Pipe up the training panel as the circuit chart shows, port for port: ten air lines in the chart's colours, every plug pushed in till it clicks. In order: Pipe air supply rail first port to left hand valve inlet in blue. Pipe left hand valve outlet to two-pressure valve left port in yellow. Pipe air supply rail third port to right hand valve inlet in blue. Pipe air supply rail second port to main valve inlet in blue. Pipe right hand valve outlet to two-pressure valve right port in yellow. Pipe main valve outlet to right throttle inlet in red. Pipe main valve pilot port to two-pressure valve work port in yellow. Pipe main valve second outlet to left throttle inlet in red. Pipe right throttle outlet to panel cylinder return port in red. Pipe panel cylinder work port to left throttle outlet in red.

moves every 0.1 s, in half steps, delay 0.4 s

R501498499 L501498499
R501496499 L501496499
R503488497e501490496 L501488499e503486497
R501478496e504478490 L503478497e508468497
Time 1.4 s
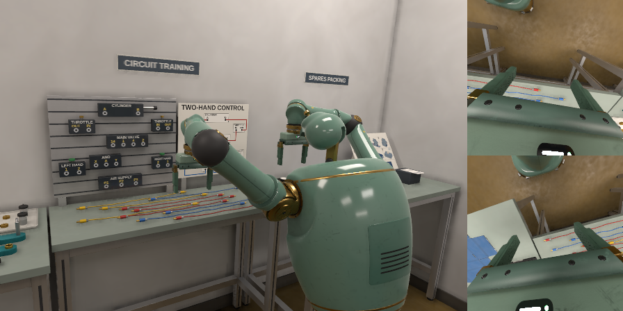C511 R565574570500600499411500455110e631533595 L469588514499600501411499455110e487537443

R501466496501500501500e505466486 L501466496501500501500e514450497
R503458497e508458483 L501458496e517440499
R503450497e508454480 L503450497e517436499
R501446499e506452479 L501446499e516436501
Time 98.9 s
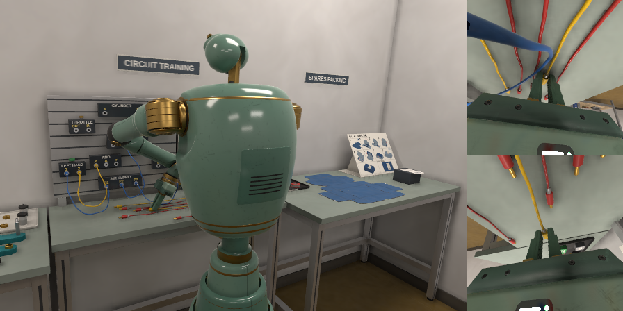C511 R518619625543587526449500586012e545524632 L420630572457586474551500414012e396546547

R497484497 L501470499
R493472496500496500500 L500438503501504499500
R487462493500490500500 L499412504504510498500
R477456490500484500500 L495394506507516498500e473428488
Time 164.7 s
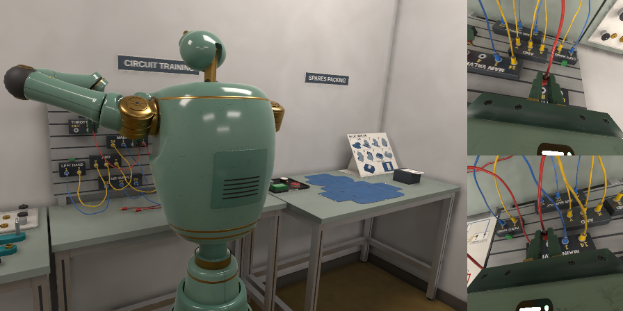C511 R398567590476586544414502449012e478502593 L359549571474586543414499449012e354502477

hold
hold
hold
hold
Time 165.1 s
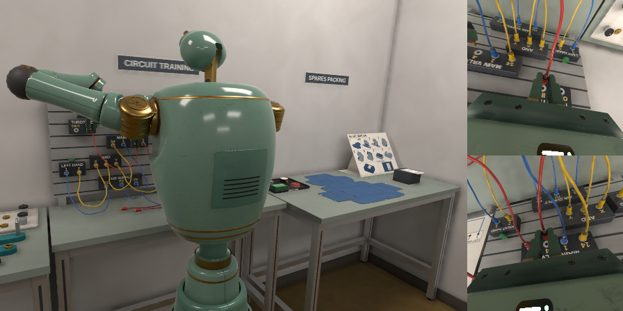C511 R395568593475586544414501449012e476505592 L357549574474586544413499450012e354502480

hold
R500500511 L495500506
R498500523 L488502513
R494500527 L485502519
R491500524 L487500520
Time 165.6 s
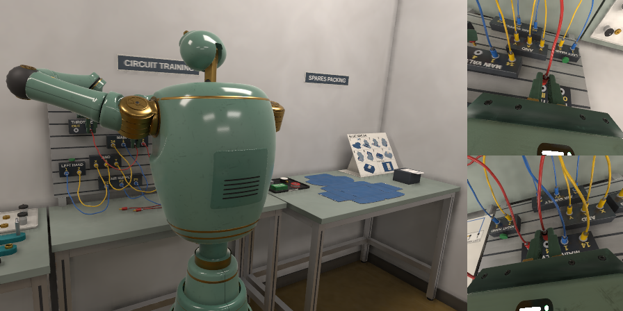C511 R395568593475586544414501449012e476505592 L357549574474586544413499450012e354502480

R491500519 L489498517
R493498513 L492498514
R495498509 L491498513
L491498513
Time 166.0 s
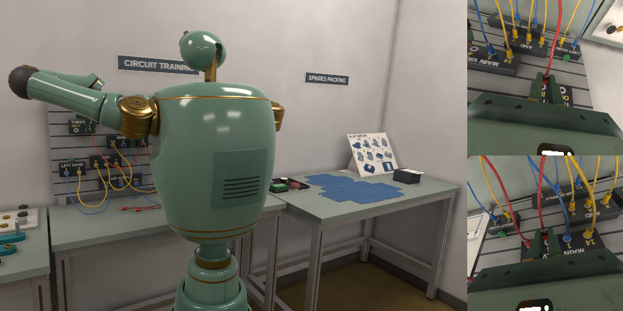C511 R394568598475586544414501449012e476506593 L354549577474586543413499450012e354502483

hold
hold
hold
hold
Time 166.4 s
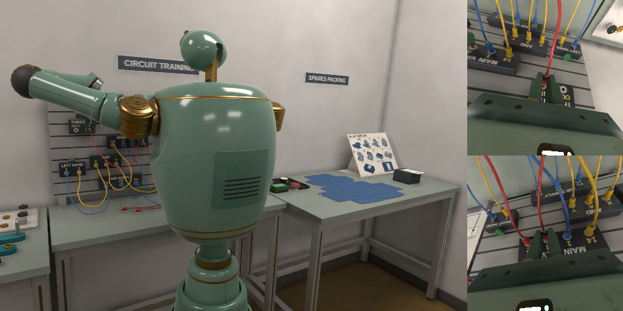C511 R393568599475586544414501449012e476507593 L354549577475587542413500450012e354502484

L496498507
L499498501
L501498499
hold
L499498501
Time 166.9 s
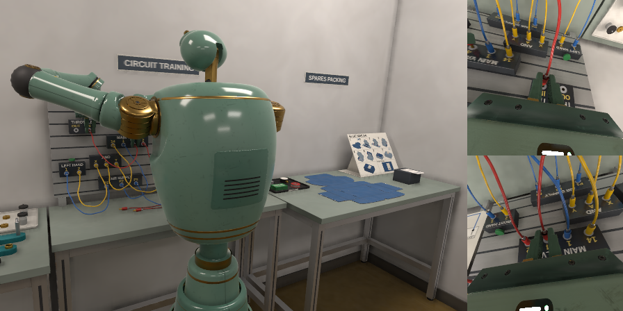C511 R393568599475586544414501449012e476507593 L354549577475587542413500450012e354502484

L496498507
L496500507
L497500506
hold
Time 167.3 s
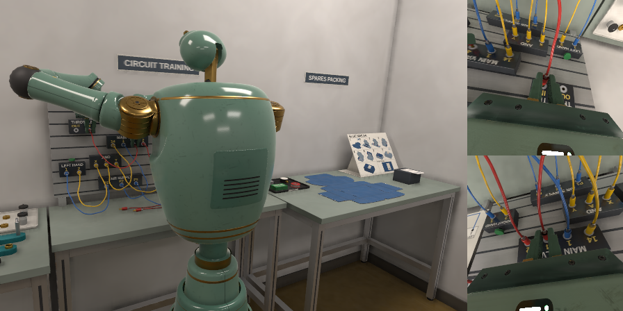C511 R393568600475586544414501449012e476507593 L354549577474586544413499450012e354502483

hold
R495500512501500501500 L495500512
R489500520 L489500520501502501500
R487502526 L486502527503502503500
